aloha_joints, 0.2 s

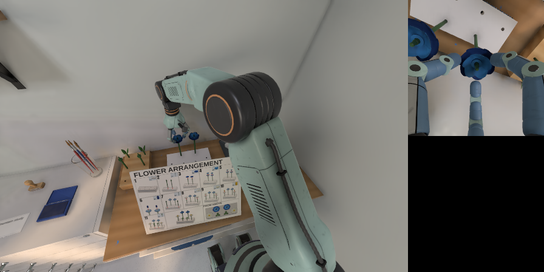R joints -19 30 76 -3 65 -62, 538 183 1013, 1 1 -100, 15 99 1, 46, tips 0 -31 146, 27 15 146, -27 15 146. Torso joints 259. Base. Camera 50 187 1509, 66 -20 -72, -28 -96 0
[-0.324, 0.532, 1.318, -0.044, 1.139, -1.086, 0.33, 0.000, -0.031, 0.146, 0.027, 0.015, 0.146, -0.027, 0.015, 0.146, 0.259, 0.000, 0.000, 0.000]

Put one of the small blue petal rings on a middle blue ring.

[-0.324, 0.528, 1.313, -0.044, 1.148, -1.086, 0.29, 0.000, -0.029, 0.146, 0.024, 0.014, 0.146, -0.024, 0.014, 0.146, 0.259, 0.000, 0.000, 0.000]
